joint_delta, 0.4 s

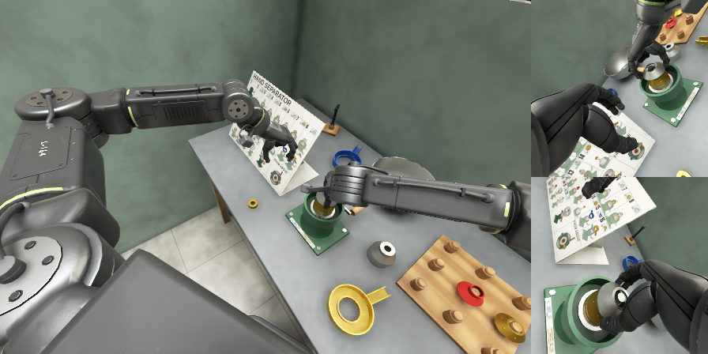R joints 89 16 -109 105 45 -68 92, 496 42 929, 0 1 -100, 98 21 0, 55, tips 13 5 104, 20 72 105, 5 73 105, -8 35 50, -18 34 45. L joints 85 64 -91 112 88 -49 -3, 502 198 1000, 0 0 -100, -64 77 0, 46, tips 12 -10 105, 20 -68 105, 5 -69 105, -8 -34 55, -18 -33 50. Torso joints 753. Base. Head 28 50. Camera 122 37 1418, 56 30 -77, 47 -88 0

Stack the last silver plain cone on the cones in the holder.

R491489493487495494502485t500507500i499496500m500497500r500500500l500500500 Lt500500500i500500500l500500500 B500500500
